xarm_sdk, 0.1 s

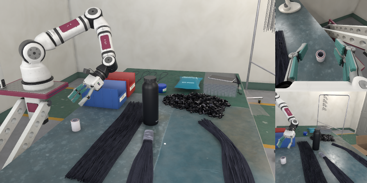R 144 -327 149, -73 42 -55, 49 87 1, 72. Camera -723 -905 575, 89 28 -36, 29 -96 -3
arm.set_servo_cartesian([144.2, -326.5, 149.3, 179.0, -56.9, 151.2])
arm.set_gripper_position(508)

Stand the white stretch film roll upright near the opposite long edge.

finish()
